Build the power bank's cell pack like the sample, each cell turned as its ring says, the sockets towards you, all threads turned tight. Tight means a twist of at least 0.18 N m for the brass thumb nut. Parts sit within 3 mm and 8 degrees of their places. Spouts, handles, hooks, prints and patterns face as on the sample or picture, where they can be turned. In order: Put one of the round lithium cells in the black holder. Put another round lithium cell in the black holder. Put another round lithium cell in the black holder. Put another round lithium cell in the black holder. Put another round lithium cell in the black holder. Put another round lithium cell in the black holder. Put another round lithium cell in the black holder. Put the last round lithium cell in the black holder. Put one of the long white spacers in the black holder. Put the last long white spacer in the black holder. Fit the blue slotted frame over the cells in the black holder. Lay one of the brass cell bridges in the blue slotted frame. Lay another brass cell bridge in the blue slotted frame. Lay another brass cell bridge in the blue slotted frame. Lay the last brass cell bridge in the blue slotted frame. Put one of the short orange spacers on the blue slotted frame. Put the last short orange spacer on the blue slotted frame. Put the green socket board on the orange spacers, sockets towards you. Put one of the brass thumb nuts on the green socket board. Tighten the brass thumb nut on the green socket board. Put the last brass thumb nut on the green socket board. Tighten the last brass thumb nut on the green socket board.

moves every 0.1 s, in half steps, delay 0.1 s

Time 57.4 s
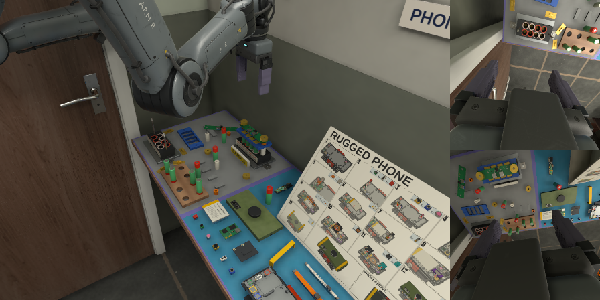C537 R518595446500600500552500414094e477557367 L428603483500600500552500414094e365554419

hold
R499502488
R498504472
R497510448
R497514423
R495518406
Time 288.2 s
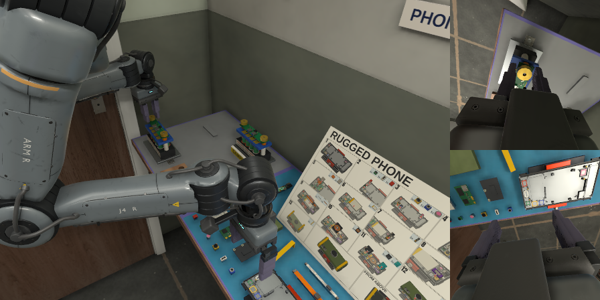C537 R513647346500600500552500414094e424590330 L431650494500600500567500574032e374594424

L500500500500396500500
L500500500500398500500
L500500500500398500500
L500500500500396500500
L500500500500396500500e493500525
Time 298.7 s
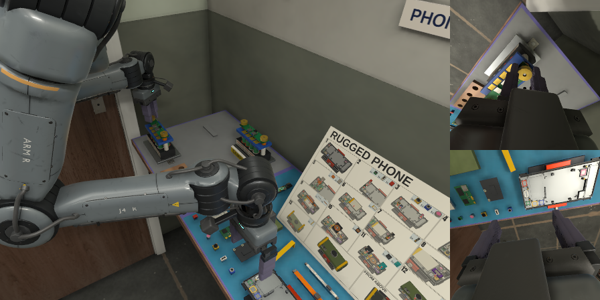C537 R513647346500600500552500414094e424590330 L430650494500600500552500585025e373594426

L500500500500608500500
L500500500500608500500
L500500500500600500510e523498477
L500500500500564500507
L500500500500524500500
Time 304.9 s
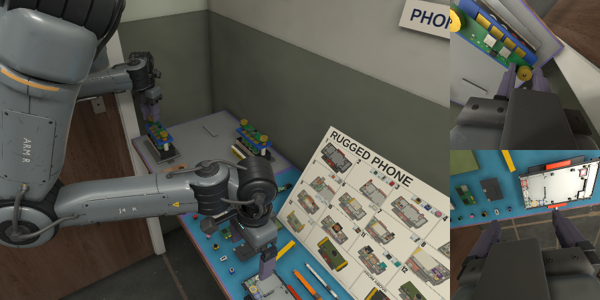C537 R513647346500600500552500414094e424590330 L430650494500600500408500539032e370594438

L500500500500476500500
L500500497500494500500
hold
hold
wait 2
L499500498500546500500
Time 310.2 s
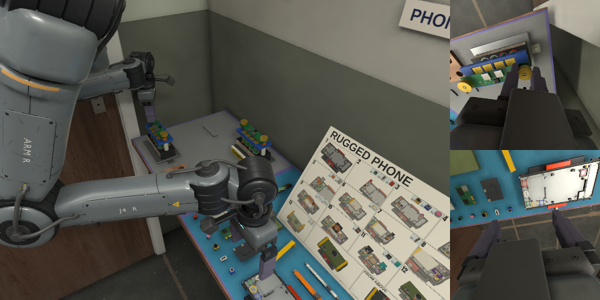C537 R513647346500600500552500414094e424590330 L431650494500600500501500600025e372594429

L498500501500608500500
L498500501500608500500
L498500501500608500500
L498500501500608500500
L498500501500600500510
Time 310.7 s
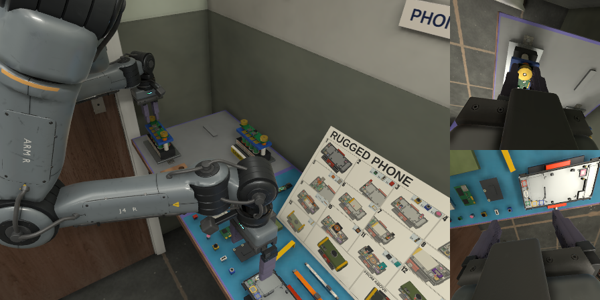C537 R513647346500600500552500414094e424590330 L431650494500600500588500548025e376594423

L500500500500564500507
L500500500500524500500
L500500500500496500500
L501500502500474500500
L501500502500440500500e498500501
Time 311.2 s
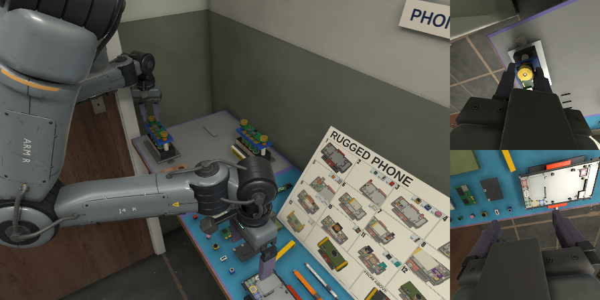C537 R513647346500600500552500414094e424590330 L430650494500600500600500503035e378593421

L500500500500410500500
L500500500500398500500
L500500500500396500500
L500500500500396500500
L500500500500398500500
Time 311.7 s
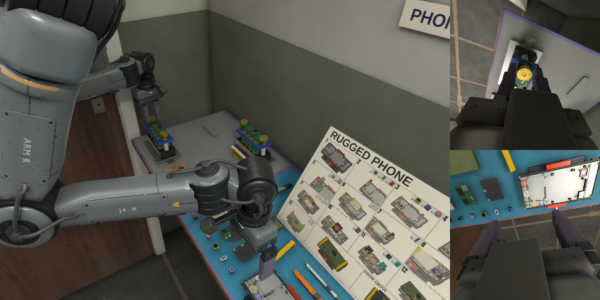C537 R513647346500600500552500414094e424590330 L431650494500600500567500574032e375594424

L499500498500398500500
L500500500500396500500
L500500500500396500500
L500500500500396500500
L500500500500396500500
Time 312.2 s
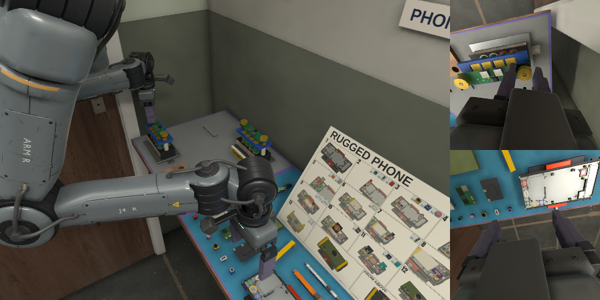C537 R513647346500600500552500414094e424590330 L430650494500600500473500596032e372594430

L500500500500398500500
L500500500498396501500
L500500500498402501482
L501500502501438502500
L500500500501476502500
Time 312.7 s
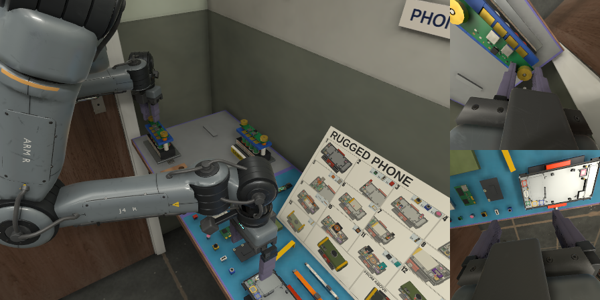C537 R513647346500600500552500414094e424590330 L430650494500600500405500530032e370594440

L500500500500494500500
hold
hold
hold
hold
L500500500500546500500
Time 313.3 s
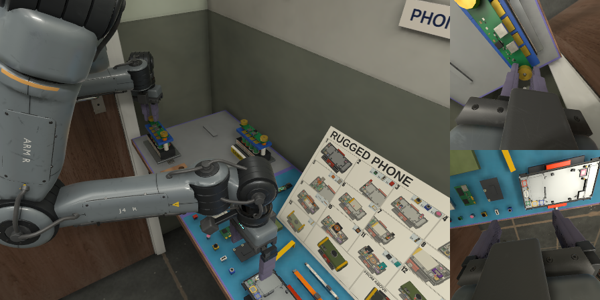C537 R513647346500600500552500414094e424590330 L431650494500600500402500520024e369594441

L500500500500592500500
L499500498500606500500
L499500498500608500500
L499500498500608500500
L499500498500608500500
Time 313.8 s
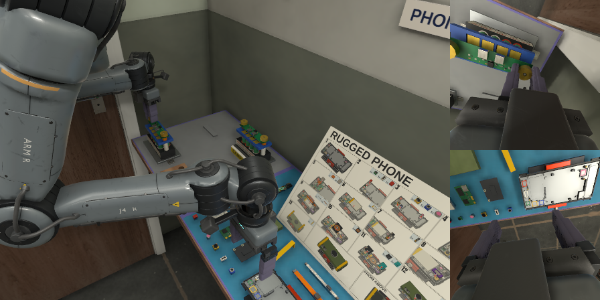C537 R513647346500600500552500414094e424590330 L431650494500600500443500582023e371594434

L499500498500608500500
L498500501500608500500
L498500501500608500500
L498500501500608500500
L498500501500608500500
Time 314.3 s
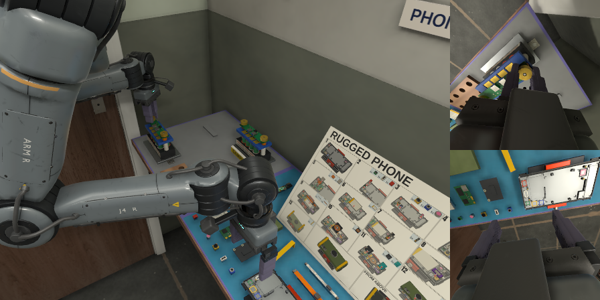C537 R513647346500600500552500414094e424590330 L431651494500600500543500591023e374594426

L498500501500608500500
L498500501500608500500
L498500501500600500510
L498500501500564500509
L500500500500524500500
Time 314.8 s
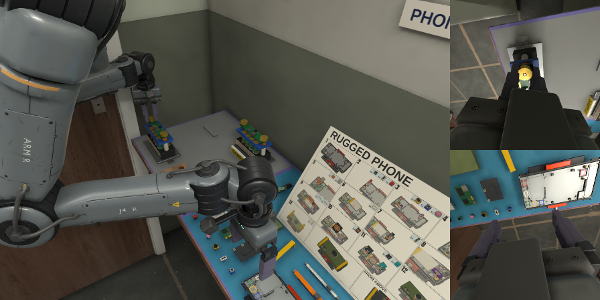C537 R513647346500600500552500414094e424590330 L431651494500600500599500511023e378593421

L500500500500496500500
L501500502500474500500
L500500503500440500500
L498500501500410500500
L500500500500398500500e488500514
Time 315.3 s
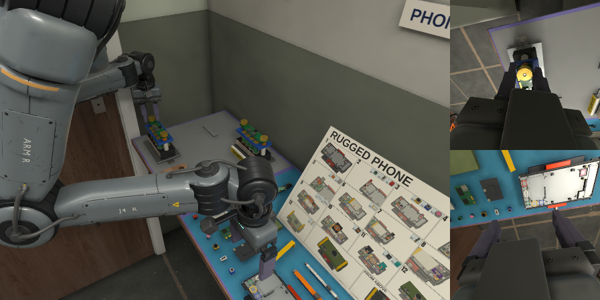C537 R513647346500600500552500414094e424590330 L430651494500600500597500524032e377593421

L502500499500396500500
L502500499500396500500
L500500500500396500500
L498500501500396500500
L500500500500398500500
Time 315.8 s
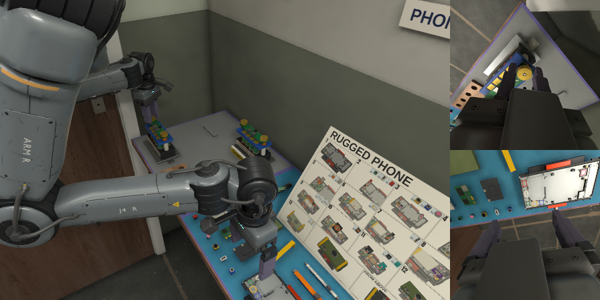C537 R513647346500600500552500414094e424590330 L431651494500600500532500595032e373594427

L500500500500398500500
L500500500498396501500
L500500500498396501500
L500500500500396500500
L500500500500396500500e494500526
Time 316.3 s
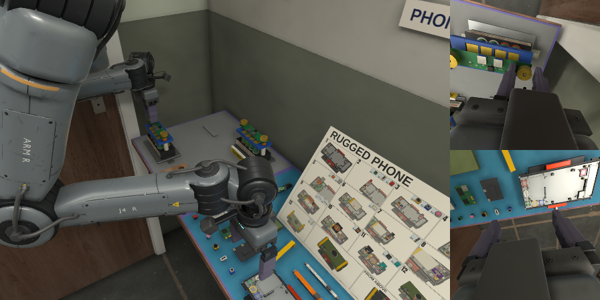C537 R513647346500600500552500414094e424590330 L430651494500600500438500578032e371594435

L500500500500404500482
L500500500500438500500
L500500500500474500500
hold
hold
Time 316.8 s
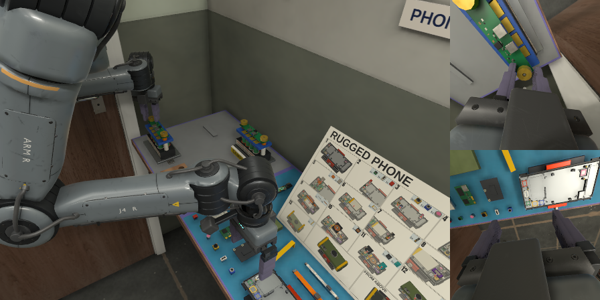C537 R513647346500600500552500414094e424590330 L430651494500600500402500520027e370594440

hold
hold
hold
L500500500500546500500
L500500500500592500500
L500500500500606500500
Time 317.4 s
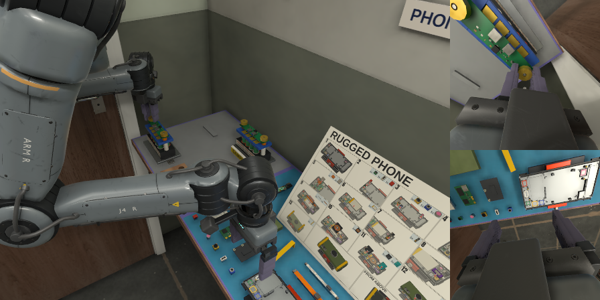C537 R513647346500600500552500414094e424590330 L430651494500600500410500543025e370594439

L500500500500606500500
L500500500500606500500
L500500500500604500500
L500500500500590500500
L500500500500574500500
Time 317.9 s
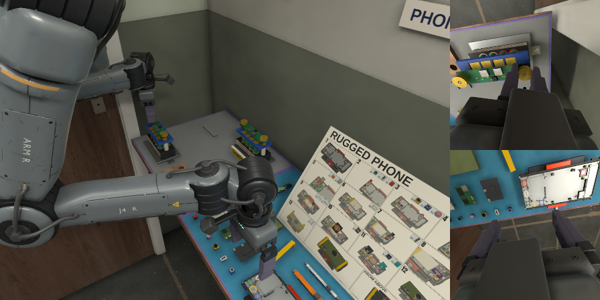C537 R513647346500600500552500414094e424590330 L430651494500600500488500599025e372594431

L500500500500568500500
L500500500500568500500
L500500500500570500500
L500500500500566500500
L500500500500540500500
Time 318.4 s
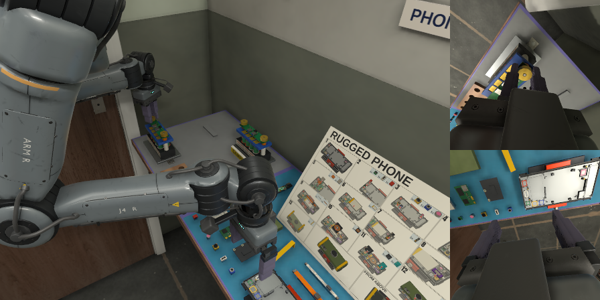C537 R513647346500600500552500414094e424590330 L430651494500600500552500586025e373594426

hold
hold
L500500500500538500500
L500500500500568500500
L500500500500550500500
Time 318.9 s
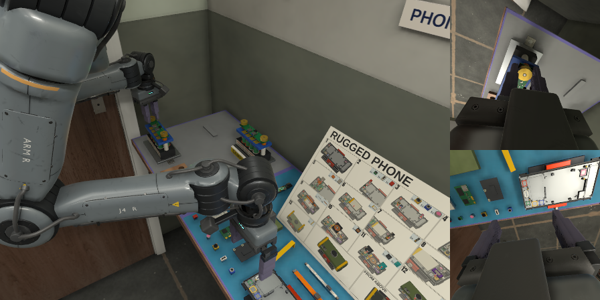C537 R513647346500600500552500414094e424590330 L430651494500600500575500566025e374594425

hold
hold
L500500500500536500500
L500500500500566500500
L500500500499548498500
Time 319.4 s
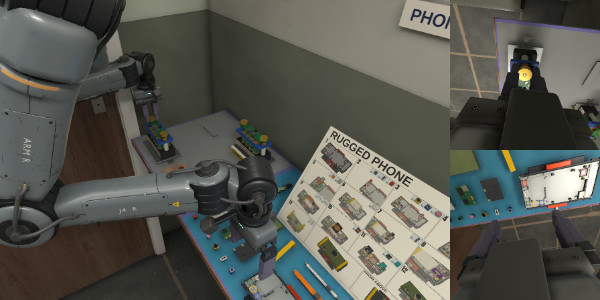C537 R513647346500600500552500414094e424590330 L430651494500600500592500538024e376593423

hold
hold
hold
L500500500500532500500
L500500500500554500500
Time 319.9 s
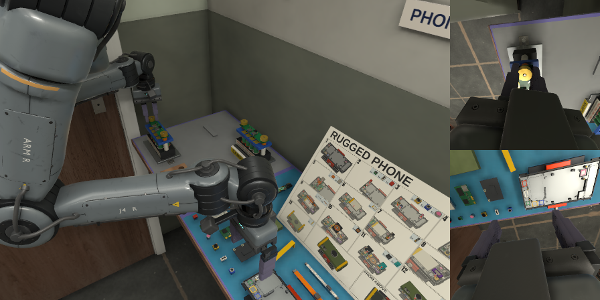C537 R513647346500600500552500414094e424590330 L430651494500600500597500523023e377593421

L500500497500540500500
hold
L500500500
hold
L500500500500502500510
L500500500500502500509
hold
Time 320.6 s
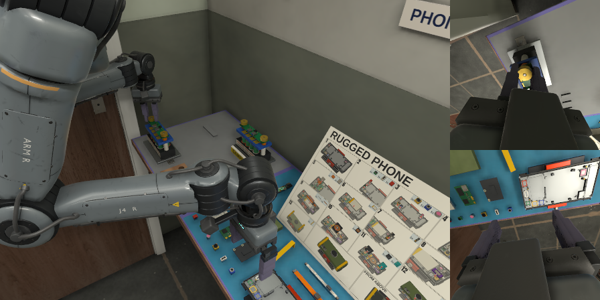C537 R513647346500600500552500414094e424590330 L430651494500600500600500500025e378593420

hold
hold
hold
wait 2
L502486499
L504472492e498498497
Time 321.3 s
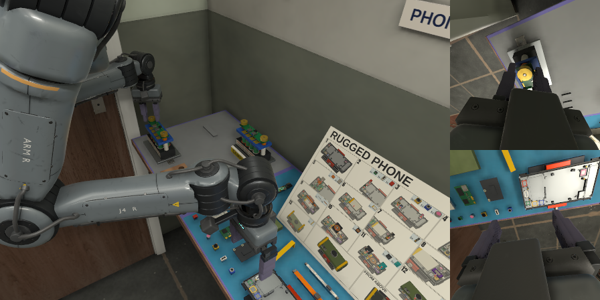C537 R513647346500600500552500414094e424590330 L430651494500600500600500499034e378593420

L519472467500504500500e482494495
L534482441500508500503e462492502
L545492424500510500500e452490515
L550498418500512500500e454492525
L548506422500512500500
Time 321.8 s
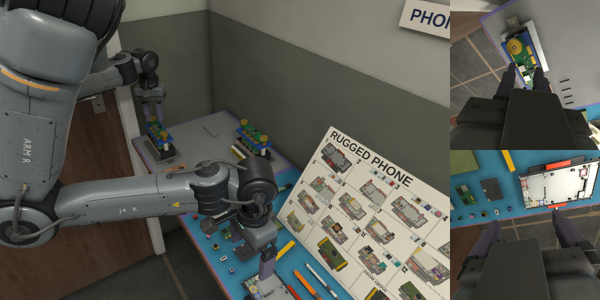C537 R513647346500600500552500414094e424590330 L437645483500600500600500494037e371592421

L540516432499508498500
L524524458499504498500
L510528486
L503520498
hold
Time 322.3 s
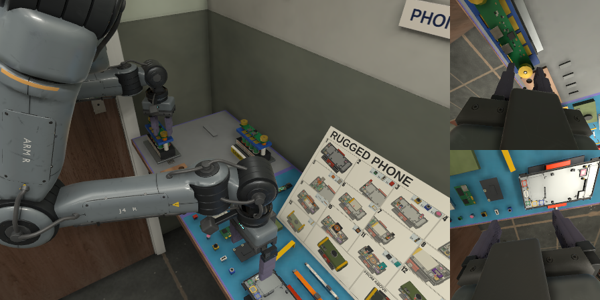C537 R513647346500600500552500414094e424590330 L446650469500600500599500487037e364591429

hold
L500500503500500500478
hold
hold
hold
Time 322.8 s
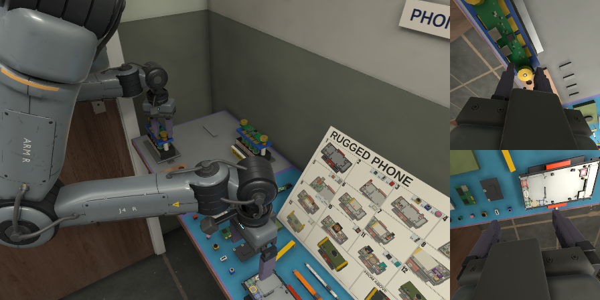C537 R513647346500600500552500414094e424590330 L446651469500600500599500488036e365591428

hold
hold
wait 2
L500498500500520500500
L500498500500538500500
L499500498500544500500
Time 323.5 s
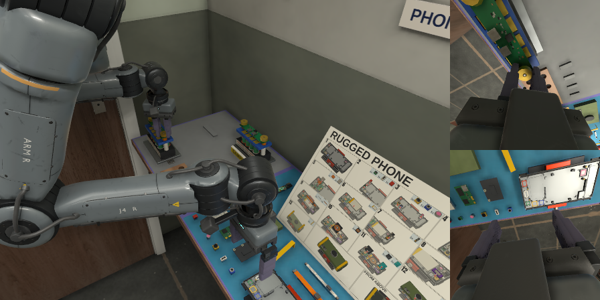C537 R513647346500600500552500414094e424590330 L446651469500600500598500483025e365591428

L499500498500542500500
L500500500500528500500
hold
hold
L500500500500536500500
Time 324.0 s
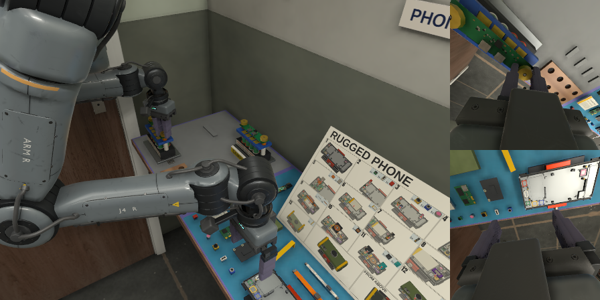C537 R513647346500600500552500414094e424590330 L446651468500600500590500456025e366591426

L500500500500568500500
L500500500500548500500
hold
L500500500500504500500
hold
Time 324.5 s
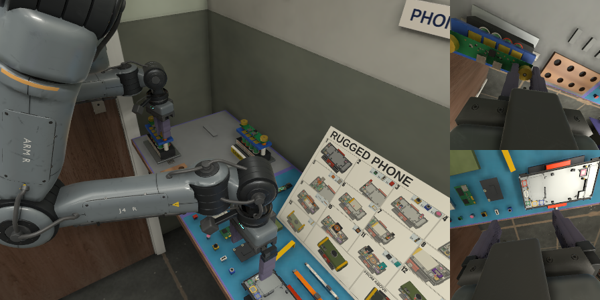C537 R513647346500600500552500414094e424590330 L446651468500600500571500430023e367591425

L500500500500502500510
hold
hold
hold
hold
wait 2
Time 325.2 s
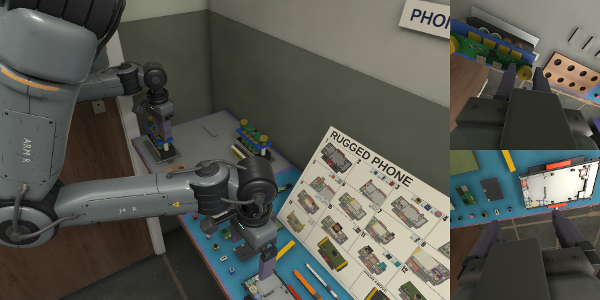C537 R513647346500600500552500414094e424590330 L446651468500600500570500429033e367591425

hold
L500484500
L503468498500498500537
L516464491500486500500
L532466487500474500500
L541472488500470500500
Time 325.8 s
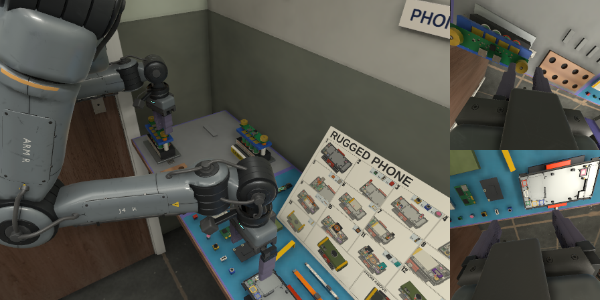C537 R513647346500600500552500414094e424590330 L448644467500600500576500435033e368592425

L543476492500466500500
L544480496498464501500
L544482503500466500500
L541482510500468500500
L538484515500470500500
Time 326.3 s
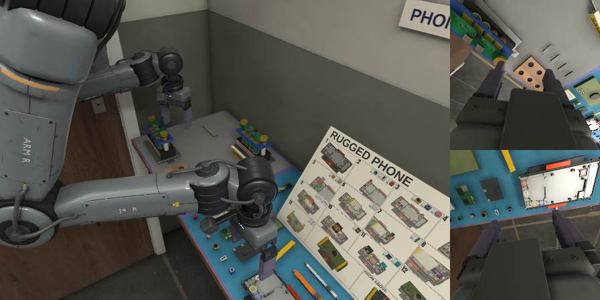C537 R513647346500600500552500414094e424590330 L460638466500600500593500462070e376596433

L528488512500478500500
L519492509500486500500
L508496504500492500500
hold
hold
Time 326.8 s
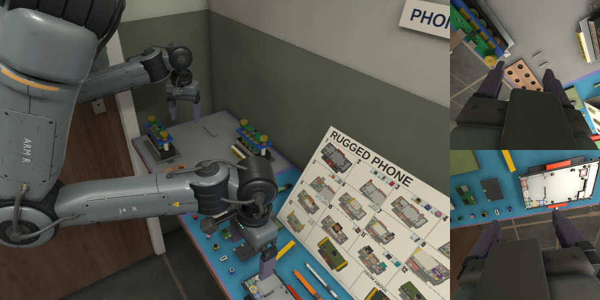C537 R513647346500600500552500414094e424590330 L466636469500600500597500478070e383597438

hold
hold
hold
hold
hold
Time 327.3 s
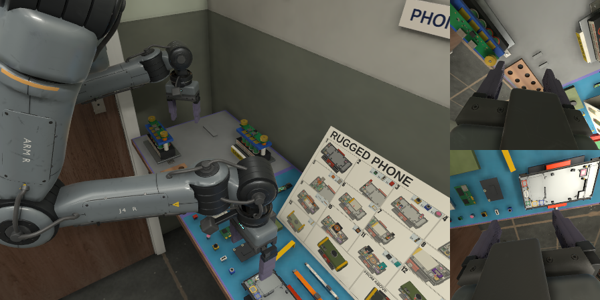C537 R513647346500600500552500414094e424590330 L466636469500600500597500477070e383597438

hold
hold
hold
hold
hold
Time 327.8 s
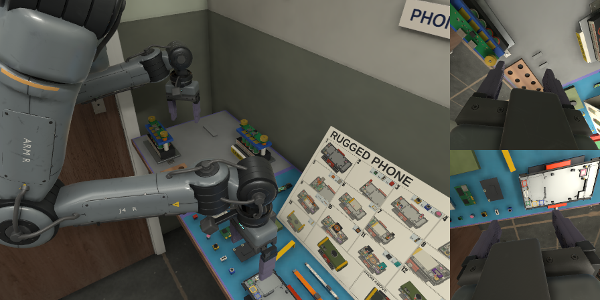C537 R513647346500600500552500414094e424590330 L466636469500600500597500477070e383597438

done
